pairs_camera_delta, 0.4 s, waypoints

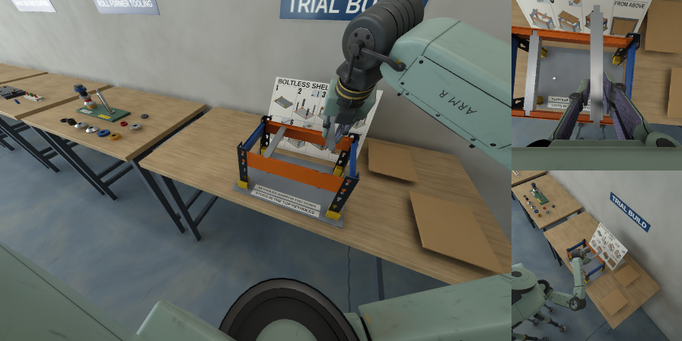R 208 -103 461, 16 35 92, 95 21 -24, 21. Base. Head 23 45. Camera 501, 0 -71 -70

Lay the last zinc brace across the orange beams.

position x=-6 y=+42 z=+14 rotation rx=-1.5 ry=+2.6 rz=+5.0 grip=-20 | base forward=+0 left=+0 turn_left=+0.0 | head pan=-0.1 tilt=+0.0
